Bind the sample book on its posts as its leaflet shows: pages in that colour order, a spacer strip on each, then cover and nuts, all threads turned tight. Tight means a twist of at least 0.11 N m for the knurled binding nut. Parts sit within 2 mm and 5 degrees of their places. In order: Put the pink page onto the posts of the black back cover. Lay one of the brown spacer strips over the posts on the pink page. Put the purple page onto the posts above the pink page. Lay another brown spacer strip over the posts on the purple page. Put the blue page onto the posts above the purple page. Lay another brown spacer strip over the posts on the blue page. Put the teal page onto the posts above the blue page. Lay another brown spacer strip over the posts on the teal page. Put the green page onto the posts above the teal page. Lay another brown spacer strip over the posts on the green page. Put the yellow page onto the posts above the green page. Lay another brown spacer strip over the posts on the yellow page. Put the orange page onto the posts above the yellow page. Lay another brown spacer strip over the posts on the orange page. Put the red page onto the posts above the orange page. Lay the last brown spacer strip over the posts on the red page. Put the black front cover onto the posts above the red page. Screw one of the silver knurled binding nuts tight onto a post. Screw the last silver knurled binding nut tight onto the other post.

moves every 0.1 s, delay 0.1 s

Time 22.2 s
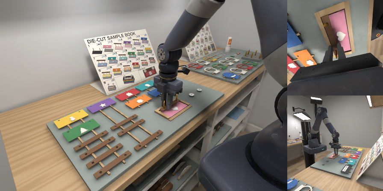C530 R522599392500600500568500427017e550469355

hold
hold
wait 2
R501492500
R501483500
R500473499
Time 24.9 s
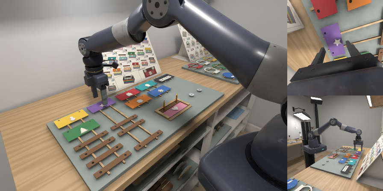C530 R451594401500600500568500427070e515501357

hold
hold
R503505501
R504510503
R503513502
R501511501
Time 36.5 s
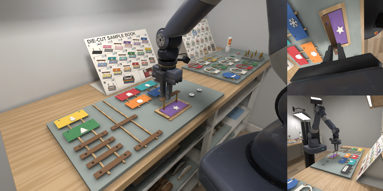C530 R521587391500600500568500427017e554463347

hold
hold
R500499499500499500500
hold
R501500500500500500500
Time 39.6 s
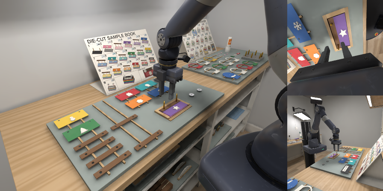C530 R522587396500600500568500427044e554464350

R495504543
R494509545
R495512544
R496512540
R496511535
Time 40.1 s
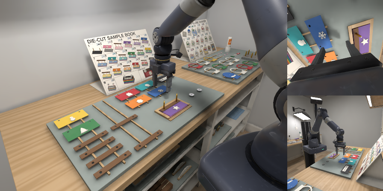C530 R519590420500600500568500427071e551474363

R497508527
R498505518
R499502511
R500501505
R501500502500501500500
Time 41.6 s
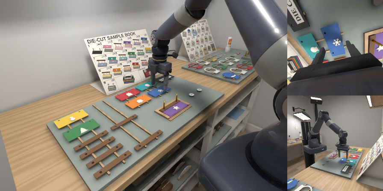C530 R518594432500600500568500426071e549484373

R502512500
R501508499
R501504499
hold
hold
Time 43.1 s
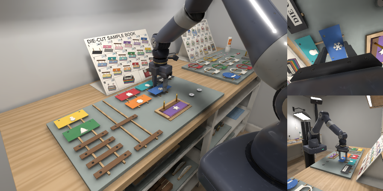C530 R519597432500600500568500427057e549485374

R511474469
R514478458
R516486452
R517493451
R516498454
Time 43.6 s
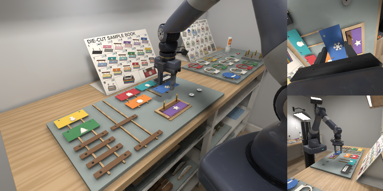C530 R525586412500600501568500427057e555470359

R514501460
R510503469
R507503479
R505502487
R503501493
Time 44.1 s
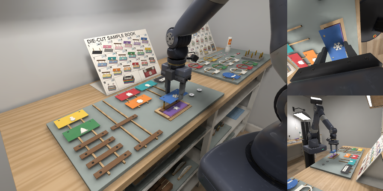C530 R530587394500600500568500427057e559463349

hold
hold
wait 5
R501502500
R501504500
R501505500
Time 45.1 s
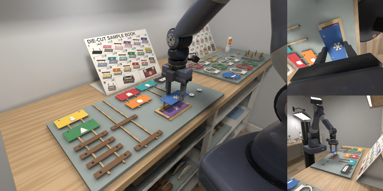C530 R530587393500600500568500427057e559463348

R501506500
R501507500
R501509499
R501513499
R501515500
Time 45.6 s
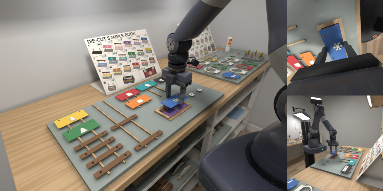C530 R531591393500600500568500427058e557464351

R500514500
R500511500
R501507499
R501504499500500501510
hold
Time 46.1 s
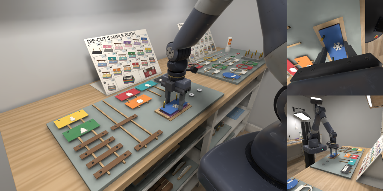C530 R530598393500600500568500427057e554468355

R501500500500500500500
hold
hold
hold
R500493500
R500484500
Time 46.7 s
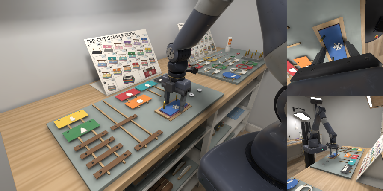C530 R531599393500600500568500427067e554468356

R501475499
R500471497500500500462
R493477486
R485487473
R478494462
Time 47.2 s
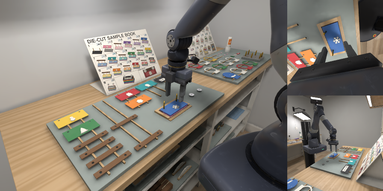C530 R529587391500600500568500427052e558462347

R474498456
R473503453
R472507453
R472511453
R474512455
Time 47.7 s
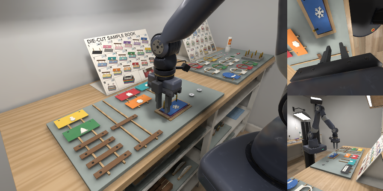C530 R514587368500600501568500427029e552460336

R476511458
R479510463
R484508472
R489505481
R494503489
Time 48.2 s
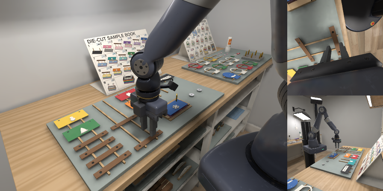C530 R502593348501600501568500427029e542462329

R496501494
R498500497
hold
hold
hold
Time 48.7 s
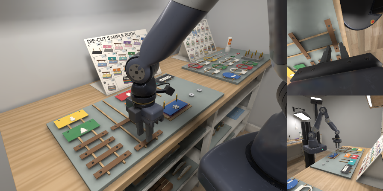C530 R499594343500600500568500427029e540463327

R498505497
R495510494
R496513496
R500512499
R501508500
R501504500
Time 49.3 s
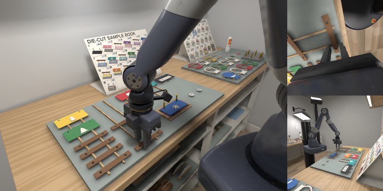C530 R498599342500600500568500427029e535466328

hold
hold
R501500500500501500484
hold
hold
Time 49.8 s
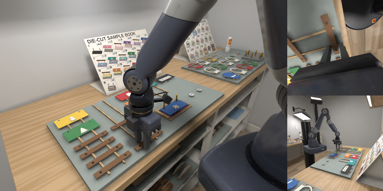C530 R498600342500600500568500427029e534467328

hold
hold
hold
R502493501
R503485503
R506477510
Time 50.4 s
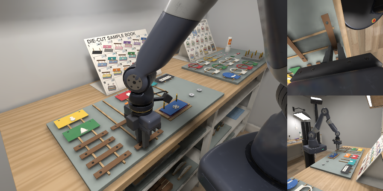C530 R498599342500600500567500426018e535466328

R510474519500499500500
R515475531
R520480542
R523487548
R523492549
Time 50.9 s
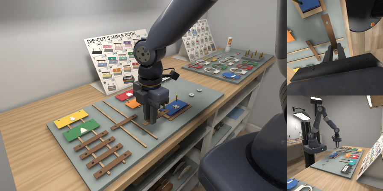C530 R504587355500600500568500427018e548460331

R523496550
R524500550
R522502546
R519503539
R514503530501499500500
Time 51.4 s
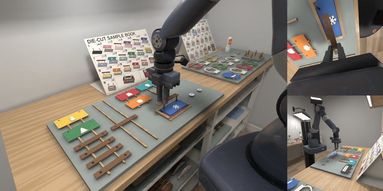C530 R518586383500600499568500427018e554461342

R510503520
R506502512
R503501507
hold
hold
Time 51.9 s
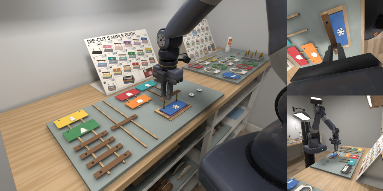C530 R522587392500600500569500427018e555464348

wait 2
R501501500
R502503500
R502505500
R501506500
R500508500
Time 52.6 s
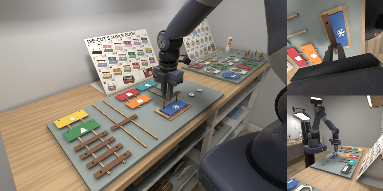C530 R522588392500600500569500427018e554464349

R500509499
R501512499
R501515500
R501513500
R501510500
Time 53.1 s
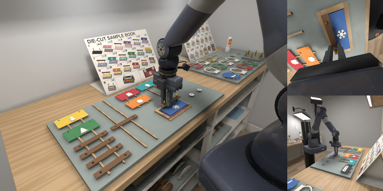C530 R522595392500600500569500427018e552467352

R501507500
R501504500500500500510
R501502500500500500508
hold
hold
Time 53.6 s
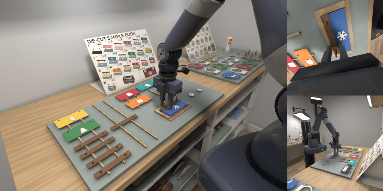C530 R522599392500600500569500427026e550469355

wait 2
R501492500
R501484500
R501476499
R500472501500500500540
R495477514500500500540
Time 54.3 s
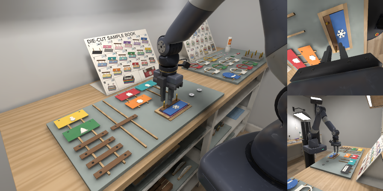C530 R522591392500600500569500427026e553466351

R489487529500500500540
R484497541
R482503548
R481507551500501500500
R480509551
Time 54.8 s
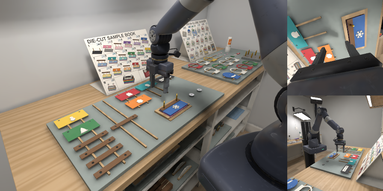C530 R515587409500600500569500427066e551470357

R481510551
R481510550
R483509545
R485507539
R489505530
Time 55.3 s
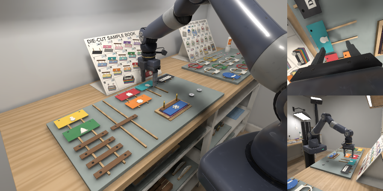C530 R504593439500600499568499427070e543490375

R492504521
R496502512
R498500507
R499499503
R500500501
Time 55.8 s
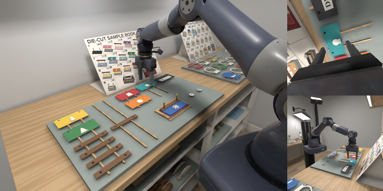C530 R501594448500600500568500427070e541501381

hold
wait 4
R501498499
hold
hold
hold
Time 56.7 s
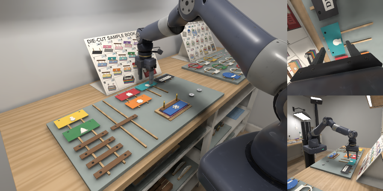C530 R501594448500600500568500427070e541501381

R503504501500501500500
R504509502
R504512502
R502511500
R501509499
R501504500
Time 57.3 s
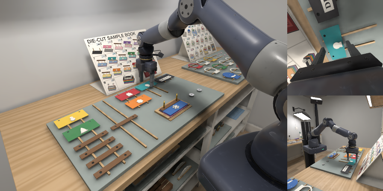C530 R502599449500600500568500426070e541504382

R501501500
hold
R501499499500500500484
hold
hold
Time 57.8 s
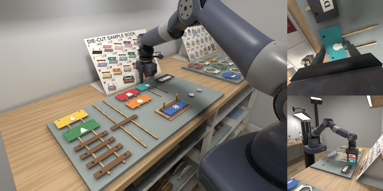C530 R502601449500600500568500426070e541505383

hold
hold
hold
R501493499
R501485498
R505478491
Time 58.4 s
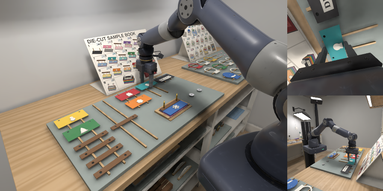C530 R502600449500600500568500426057e541504383

R510475483
R516475472
R521478462
R524484457
R524491456
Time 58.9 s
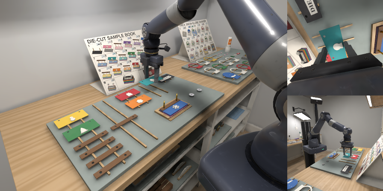C530 R508588437500600500568501426057e546486373

R525496455
R525498454
R525499454
R525500455499499500500
R523501459
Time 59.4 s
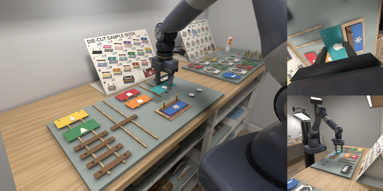C530 R522585410500600500568500426057e554470358

R520502465
R515503473
R511503481
R507502488
R504500494
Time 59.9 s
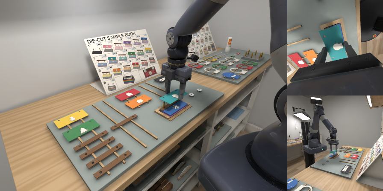C530 R530587394500600500568500427057e559463349

hold
hold
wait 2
R500502499
R500505499
R501507500
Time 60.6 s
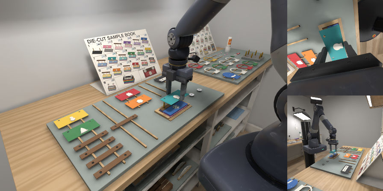C530 R531587393500600500568500427057e559462348

R501508500
R501510500
R501512499
R501513499
R501513500
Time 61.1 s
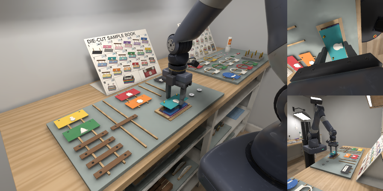C530 R531593393500600500568500427057e557465352

R501510500
R500506500500500500510
hold
R501500499
hold
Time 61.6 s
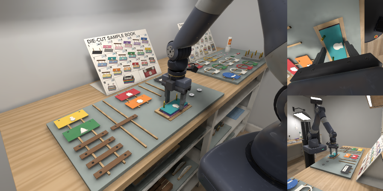C530 R531597393500600500568500427068e555467355

hold
hold
R501493500
R501486500
R500479500
R498475498500500500462
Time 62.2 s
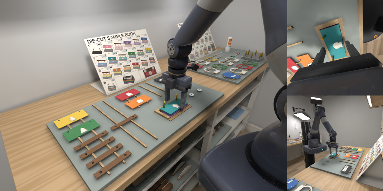C530 R531595393500600500568500427067e556466353

R486479492
R472487486
R460494480
R454499476
R451504475
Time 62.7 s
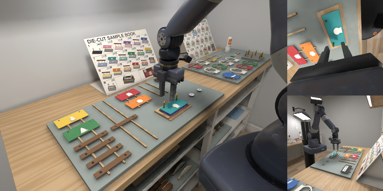C530 R519586388500600500568500427036e554463345

R451508475
R452510475
R453511475
R456511477
R462509481
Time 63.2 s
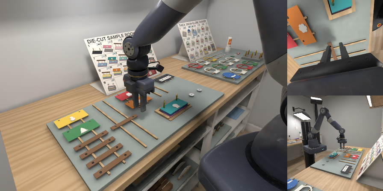C530 R495589376501600500568499427029e539468342

R472507486
R481505490
R489502493
R494501496
hold
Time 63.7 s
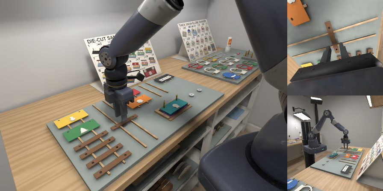C530 R478594368500600500568500427029e529474340

R499499500
R500499500
hold
hold
hold
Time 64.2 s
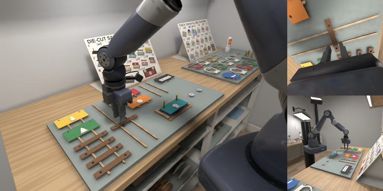C530 R476594367500600500568500427029e529474340

R498504497
R496510495
R497513496500501500500
R500512499
R501508500
R501504500
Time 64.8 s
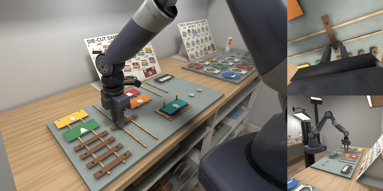C530 R475599366500600500567500426029e525477340

hold
R501500500
R501500500500500500484
hold
hold
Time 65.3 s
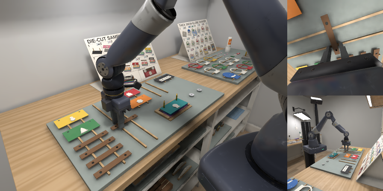C530 R475601366500600500567500426025e525478341

hold
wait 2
R502492500
R503485501
R510478505
R518474510
